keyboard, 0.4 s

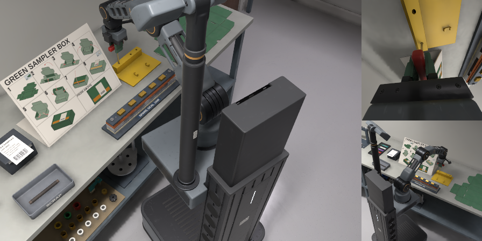R -254 1034 1245, 0 100 -1, 78 -1 -62, 17. Base. Camera 1168, 2 77 63, 100 -2 0

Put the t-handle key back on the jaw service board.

> f3 x17
